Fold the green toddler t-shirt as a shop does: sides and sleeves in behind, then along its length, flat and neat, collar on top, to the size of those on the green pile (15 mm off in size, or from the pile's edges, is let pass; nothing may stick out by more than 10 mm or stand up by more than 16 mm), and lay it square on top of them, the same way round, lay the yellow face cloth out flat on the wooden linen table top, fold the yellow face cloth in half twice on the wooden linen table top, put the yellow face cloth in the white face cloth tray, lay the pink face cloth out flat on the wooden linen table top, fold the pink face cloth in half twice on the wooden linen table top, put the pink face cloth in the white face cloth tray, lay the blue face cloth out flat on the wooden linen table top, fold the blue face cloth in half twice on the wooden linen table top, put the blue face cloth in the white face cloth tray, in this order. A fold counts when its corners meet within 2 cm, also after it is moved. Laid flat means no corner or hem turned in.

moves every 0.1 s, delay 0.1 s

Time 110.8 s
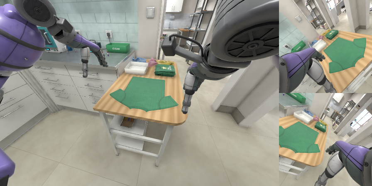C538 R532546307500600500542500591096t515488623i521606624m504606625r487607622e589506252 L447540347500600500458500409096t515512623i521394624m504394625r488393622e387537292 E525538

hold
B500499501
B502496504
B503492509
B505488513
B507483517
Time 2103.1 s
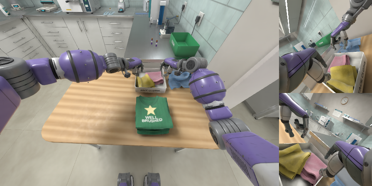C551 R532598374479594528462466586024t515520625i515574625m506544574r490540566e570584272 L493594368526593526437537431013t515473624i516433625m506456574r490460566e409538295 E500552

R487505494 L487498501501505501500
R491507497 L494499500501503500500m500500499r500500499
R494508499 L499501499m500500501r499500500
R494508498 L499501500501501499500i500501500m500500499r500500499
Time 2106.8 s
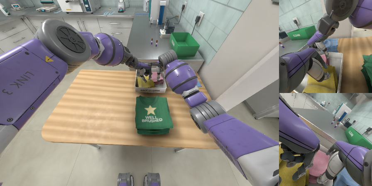C551 R528608380501600506512494599054t515500625i515594626m506544574r490540566e555576285 L508605363523594474418505443006t515468624i515438626m506457574r490460566e449527305 E500552

R501505502 L506508498497501500500i500499500m500499500
R501505501 L503508499m500500501r500500501
R500505500 L500508500i500499500e499511499
R500506500 L500508500e499512499
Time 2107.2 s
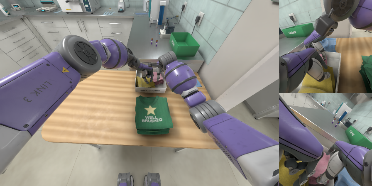C551 R528610381501600506512494599054t515500625i515594626m506544574r490540566e554576285 L511608362523593470417502445005t515467624i516439625m506456574r490460566e454533304 E500552

R500506500 L499508501e500511499
R500506500 L500509500e501510499
R500504500 Le501507499
hold
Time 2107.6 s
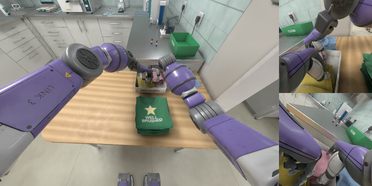C551 R528612381501600506512494599054t515500625i515594626m506544574r490540566e554577285 L511612362523593470417502445005t515467624i516439625m506456575r490460566e454538303 E500552

hold
hold
hold
R500501500
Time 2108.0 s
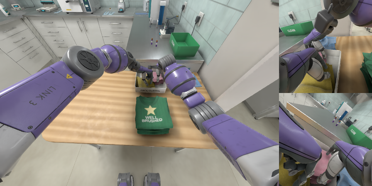C551 R528613381501600506512494599054t515500625i515594626m506544574r490540566e554577285 L511612362523593470417502445005t515467624i516439625m506456575r490460566e454539303 E500552

R500502500
R500503500
R500503500
R500503500
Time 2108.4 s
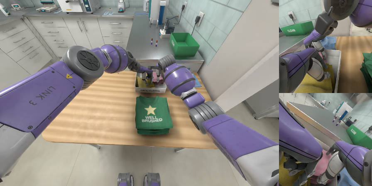C551 R528614381501600506512494599054t515500625i515594626m506544574r490540566e554577285 L511612362523593470417502445005t515467624i516439625m506456575r490460566e454539303 E500552

R500503500
R500503500
R500503500
R500503500
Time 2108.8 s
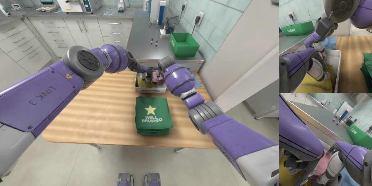C551 R528615381501600506512494599054t515500625i515594626m506544574r490540566e554577285 L510612362523593470417502445005t515467624i516439625m506456575r490460566e454539303 E500552

R500503500
R500503500
R500503500
R500503500
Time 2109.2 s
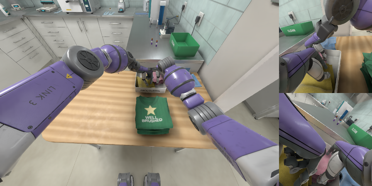C551 R528616381501600506512494599054t515500625i515594626m506544574r490540566e554578284 L510612362523593470417502445005t515467624i516439625m506456575r490460566e454539303 E500552

R499503500
R499503500t500502500i500497500m500500499r500500499
R500503500t500504500m500500497r500500497
R501503499i500497500
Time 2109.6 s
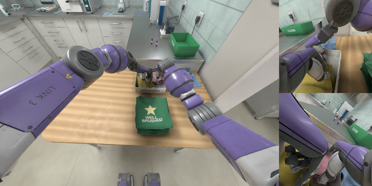C551 R528617381501600506512494599053t515501625i515593626m506544574r490540566e553578284 L510612362523593470417502445005t515467624i516439625m506456575r490460566e454539303 E500552

R500503499t500503500i500497500m500500497r500500497
R500503500m500500498r500501498
R500504500499500500500
R500504500r500500501
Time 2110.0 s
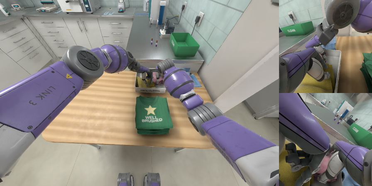C551 R528619381501600506512494599048t515504625i515590626m506544570r490541562e553578284 L511612362523593470417502445005t515467624i516439625m506456575r490460566e454539303 E500552

R500503500m500500501
R500504500i500499500
R500504500m500500502r500500501
hold
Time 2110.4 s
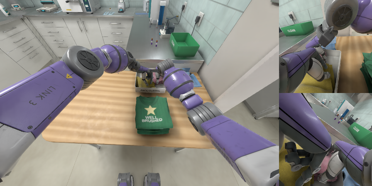C551 R528620381501600506512494599048t515504625i515590625m506544571r490541563e553578284 L511612362523593470417502445005t515467624i516439625m506456575r490460566e454539303 E500552

Rr500500501
hold
Rr500500501
Rm500500501
L500502501
L500503501
L501504500
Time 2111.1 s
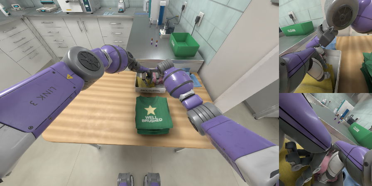C551 R528620381501600506512494599048t515504625i514590625m506544573r490541565e553578284 L510613362523593470417502444005t515467624i516439625m506456575r490460566e454539303 E500552

L500503500
L500503500e498505500
L500503501e498506500
L500503501e500506499
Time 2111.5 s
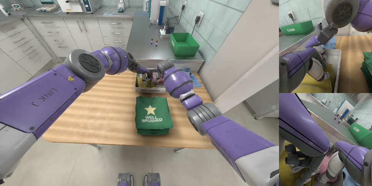C551 R528619381501600506512494599048t515504625i514590625m506544573r490541565e553578284 L511614362523593470417502444005t515467624i516439625m506456575r490460566e454542303 E500552

Ri501500500 L500503501e501505499
L500503501e501504499
L500504500e501505499
Ri500499500 L500503500e501504499
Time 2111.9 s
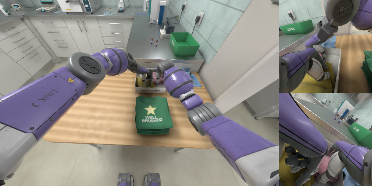C551 R528619381501600506512494599048t515504625i515591625m506544573r490541565e553578284 L510615362523593470417502445005t515467624i516439625m506456575r490460566e454543303 E500552

L500503500e501504498
L500504500500500501500e502505499
L500503501e502505499
L500504501e503505498
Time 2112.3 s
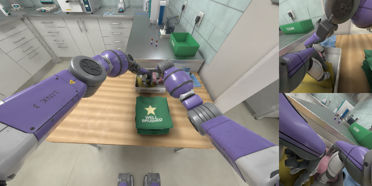C551 R528619381501600506512494599048t515504625i515591625m506544573r490541565e553578284 L511616362522593470417502444005t515467624i516439625m506456575r490460566e455545302 E500552

L500503500e502505498
L500503500e502505498
L500504501
hold
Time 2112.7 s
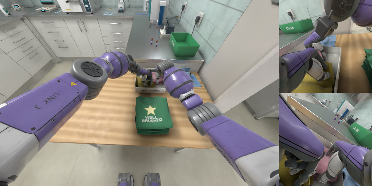C551 R528619381501600506512494599048t515504625i515591625m506544573r490541565e553578284 L510617362522593470417502444005t515467624i516439625m506456575r490460566e456547301 E500552

L501503500t500501500
L500504500
L500505500
L500505500i499499500
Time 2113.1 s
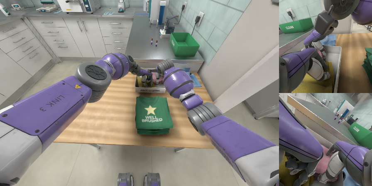C551 R528619381501600506512494599048t515504625i515591625m506544573r490541565e553578284 L511618362522593470417502444005t516468624i516439625m506456575r490460566e458549300 E500552

R500500500 L500500500
Lt499501501
R500501501
Li499498501
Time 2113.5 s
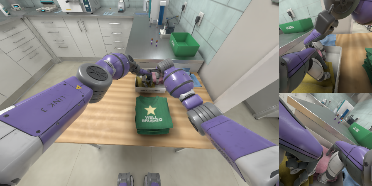C551 R528619381501600505512495599048t515504625i515591625m506544573r490541565e553578284 L511618362522593470417502444005t515468625i515439625m506456575r490460566e459550300 E500552

Lt499501500
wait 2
L500501499t499501500
L500501498500501500500
L500501498500502500500
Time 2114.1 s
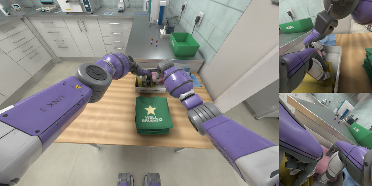C551 R528619381501600505512494599048t515504625i515590625m506544573r490541565e553578284 L511618362522593470417502444005t515467624i515439626m506456575r490460566e458549301 E500552

L500502498500503500500
L501502498500503500500
L501501497t499502501e510507497
L500501497499502500500i499499500e512507495
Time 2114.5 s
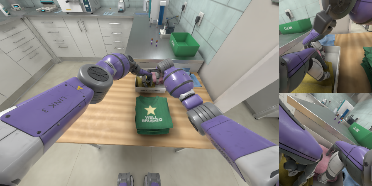C551 R528619381501600505512494599048t515504625i515590625m506544573r490541565e553578284 L510618362521593470415502447005t515467624i515438626m506456575r490460566e460550300 E500552

L499501497500502500500i500499499e512507496
L500503497500503500500e501502500
L500500498t500503500e490494504
Le489495504
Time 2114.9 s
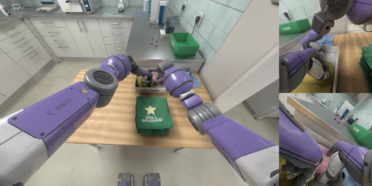C551 R528619381501600506512494599048t515504625i515590625m506544573r490541565e553578284 L510618361520593469414502450005t514467625i515439625m506456575r490460566e463552298 E500552

L500500499500501500500
L500502498t501499500i500498500m500500499e505505499
L500501498500502500500t501495499i500502500m500500497r500500498e508505497
L500501497r500500497e501502501
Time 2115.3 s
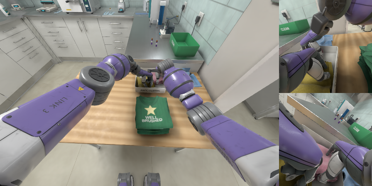C551 R528619381501600506512494599048t515504625i515590625m506544573r490541565e553578284 L510618360520593469413502451005t515467624i516438625m506456575r490460566e461551299 E500552

L501501497500503500500m500500497r500500497e494497503
L500500497t500498500m500500497r500500497e496497503
L500501497500502500500m500500497r500499498e502502499
L500499499500501500500e504502498
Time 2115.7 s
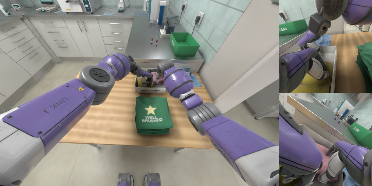C551 R528619381501600506512494599048t514504625i515590625m506544573r490541565e553578284 L510618359519593468411502454000t515463624i516440625m507456570r490460562e461551299 E500552

Lm500501500
Lt500501500m500500501r500500501
Li500499500m500500502
Lr500501502
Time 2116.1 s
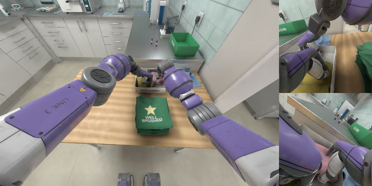C551 R528619381501600506512494599048t514504625i515590625m506544573r490541565e553578284 L510618359519593468411502454000t515463623i516439625m507456571r490460563e462552299 E500552

hold
R500500500 Lm500500501
R500498500t500499500r500500501 L500498500t500503501m500500501r500500501e493496504
R500495500t500498500i500501500m500500501 L500496500t500505501i500498501m500500502r500500502e487492506
R500493500t500497500i500502500 L500494500t500507501r500500502e483490507
R500492500t501499500i501501501 L500493500t500507500i499497500m500500502e483490506
